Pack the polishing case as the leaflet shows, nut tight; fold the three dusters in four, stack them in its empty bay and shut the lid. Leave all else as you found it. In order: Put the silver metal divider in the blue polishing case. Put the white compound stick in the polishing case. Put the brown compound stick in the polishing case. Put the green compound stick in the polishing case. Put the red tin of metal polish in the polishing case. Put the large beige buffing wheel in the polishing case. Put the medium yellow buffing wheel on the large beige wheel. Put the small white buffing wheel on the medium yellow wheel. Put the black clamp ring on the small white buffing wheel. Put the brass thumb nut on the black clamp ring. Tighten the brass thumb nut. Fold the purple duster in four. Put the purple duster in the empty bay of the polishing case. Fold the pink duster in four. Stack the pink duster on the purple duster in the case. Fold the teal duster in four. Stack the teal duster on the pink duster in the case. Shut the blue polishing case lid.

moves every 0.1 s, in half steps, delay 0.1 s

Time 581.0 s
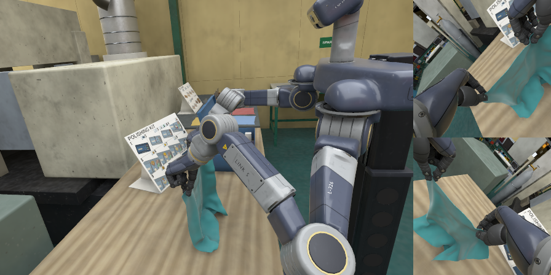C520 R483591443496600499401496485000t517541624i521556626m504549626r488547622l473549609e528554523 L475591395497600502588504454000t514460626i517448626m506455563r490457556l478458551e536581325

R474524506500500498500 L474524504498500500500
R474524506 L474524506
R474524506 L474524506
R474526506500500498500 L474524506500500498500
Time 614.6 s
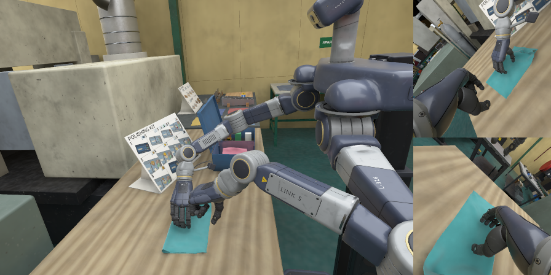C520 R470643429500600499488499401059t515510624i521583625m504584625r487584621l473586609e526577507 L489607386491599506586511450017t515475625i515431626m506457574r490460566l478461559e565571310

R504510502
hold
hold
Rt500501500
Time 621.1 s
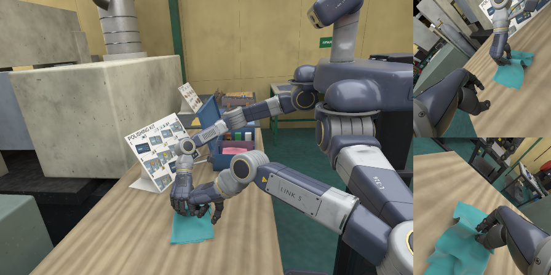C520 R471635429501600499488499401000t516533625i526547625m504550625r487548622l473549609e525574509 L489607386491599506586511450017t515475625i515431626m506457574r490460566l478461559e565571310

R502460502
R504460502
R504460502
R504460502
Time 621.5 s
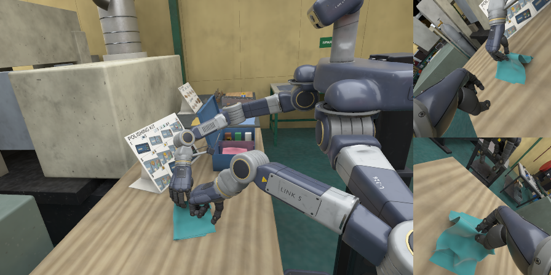C520 R471627430500600499488499401000t516533625i526547625m504550625r487548622l473549609e525569511 L489607386491599506586511450017t515475625i515431626m506457574r490460566l478461559e565571310

R504460504
R504460504e496474506
R504460502502502500500
R504462502
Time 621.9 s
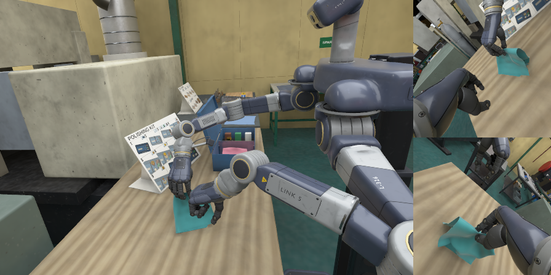C520 R471618430500600500488500401000t516533625i526547624m504550625r487548622l473549609e524564513 L489608386491599506586511450017t515475625i515431626m506457574r490460566l478461559e565571310

R506462500
R504462502
R504464502
R504470502
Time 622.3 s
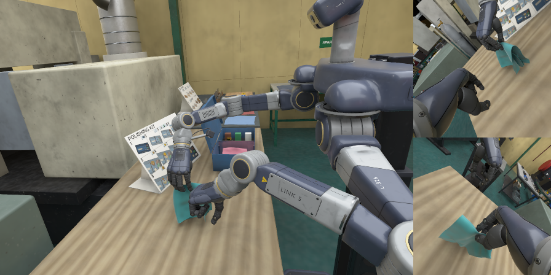C520 R471610430500600500487500401000t516533625i526547624m504550625r487548622l473549609e523560514 L489607386491599506586511450017t515475625i515431626m506457574r490460566l478461559e565571309

R504476502
R504480502
R502484502
R502490502
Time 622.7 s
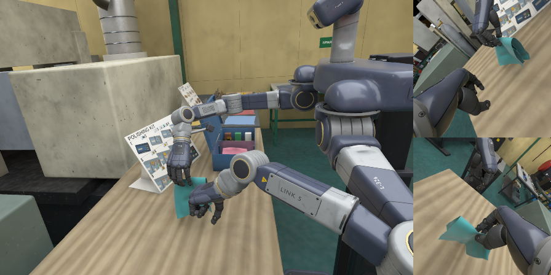C520 R472605430500600500487500401000t516533625i526547624m504550625r487548622l473549609e523557514 L489607386491599506586511450017t515475625i515431626m506457574r490460566l478461559e565571309

hold
hold
hold
hold
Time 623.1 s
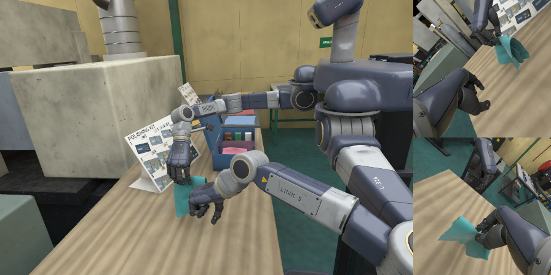C520 R472604430500600500487500401000t516533625i526547624m504550625r487548622l473549609e523557514 L489607386491599506586511450017t515475625i515431626m506457574r490460566l478461559e565571309

hold
hold
hold
hold
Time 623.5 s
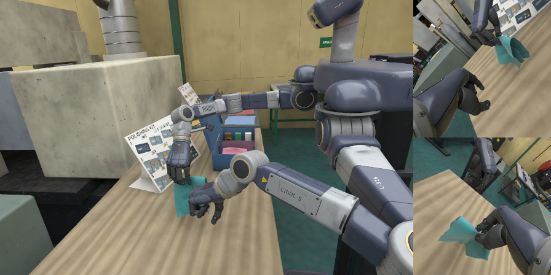C520 R472605430500600500487500401000t516533625i526547624m504550625r487548622l473549609e523557514 L489607386491599506586511450017t515475625i515431626m506457574r490460566l478461559e565571309

hold
hold
hold
hold
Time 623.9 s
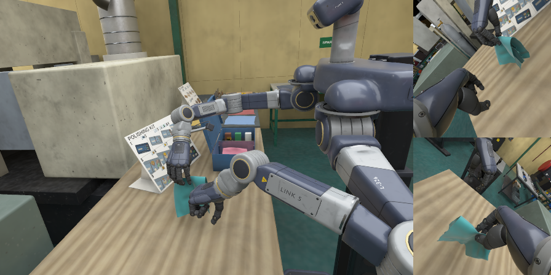C520 R472605430500600500487500401000t516533625i526547624m504550625r487548622l473549609e523557514 L489607386491599506586511450017t515475625i515431626m506457574r490460566l478461559e565571309

hold
hold
hold
R504498502
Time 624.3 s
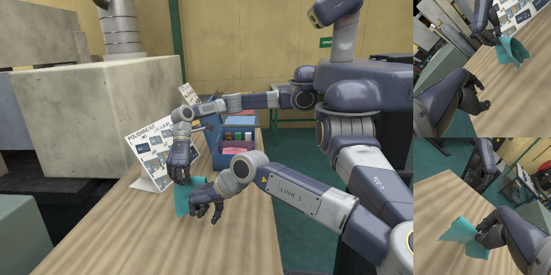C520 R472605430500600500487500401000t516533625i526547624m504550625r487548622l473549609e523557514 L489607386491599506586511450017t515475625i515431626m506457574r490460566l478461559e565571309

R508498506
R513498513500502500500e507492516
R519498519 Le496492500
R525496524
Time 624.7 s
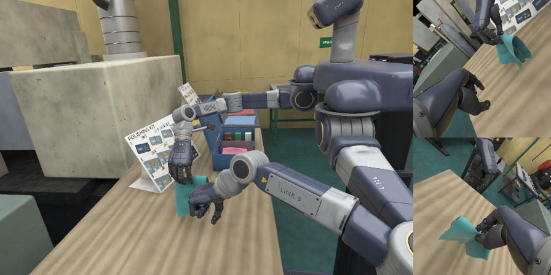C520 R473605432500600500486500401000t516533625i526547624m504550625r487548622l473549609e524556516 L489608386491599506586511450017t515475625i515431626m506457574r490460566l478461559e565571309

R528498530
R532498534
R536496536
R538496538
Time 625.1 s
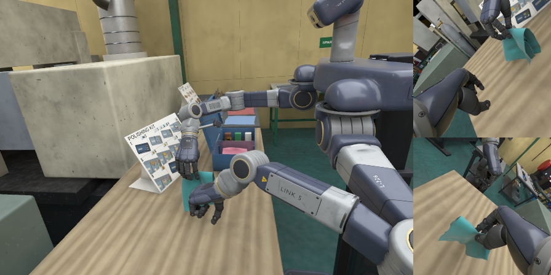C520 R479604438500600500486500401000t516533625i526547624m504550625r487548622l473549609e528556523 L489608386491599506586511450017t515475625i515431626m506457574r490460566l478461559e565570309

R538496538500502500500
R538496538
R539498541e533498540
R539498541e535496540
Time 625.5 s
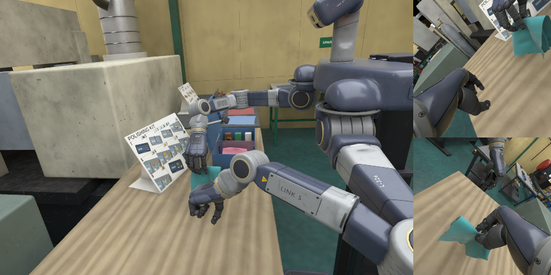C520 R487603447500600500485500401000t516533625i526547624m504550625r487548622l473549609e535557532 L489607386491599506586511450017t515475625i515431626m506457574r490460566l478461559e565570309

R537496540
R536496538
R536498538500500500500
R535498540500502500500
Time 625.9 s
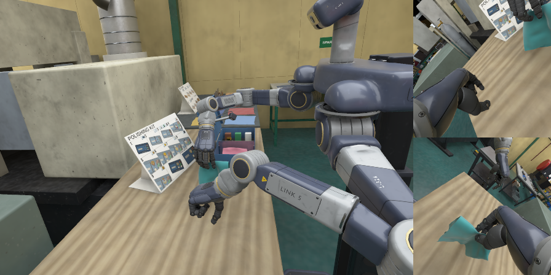C520 R495603455500600500485500401000t516533625i526547624m504550625r487548622l473549609e543557541 L489607386491599506586511450017t515475625i515431626m506457574r490460566l478461559e565571309

R535496542e542498531
R533498542e542496529
R531498544
R529498544
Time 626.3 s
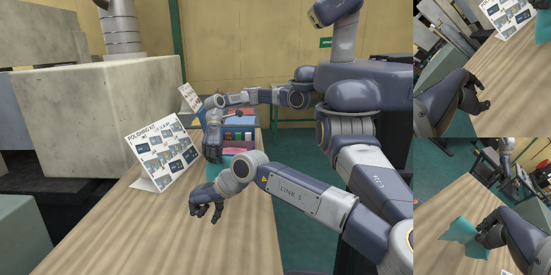C520 R502603464500600500484500401000t516533625i526547624m504550625r487548622l473549609e552557548 L489607386491599506586511450017t515475625i515431626m506457574r490460566l478461559e565570309

R527498546
R527500546500502500500
R527500546e547500519
R525500548
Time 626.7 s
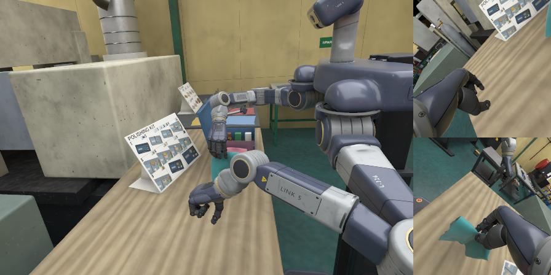C520 R508603474499600500483500401000t516533625i526547624m504550625r487548622l473549609e563560553 L489607386491599506586511450017t515475625i515431626m506457574r490460566l478461559e565570309

R525498548
R525498548
R521500547
R519500549e542500509
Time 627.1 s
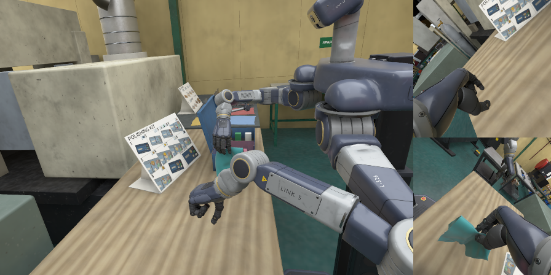C520 R513603485499600500483500401000t516533625i526547624m504550625r487548622l473549609e574561556 L489607386491599506586511450017t515475625i515431626m506457574r490460566l478461559e565570309

R517500549500502498500e542498509
R517500549e540502507
R515500547e532502504
R511498543e524502502
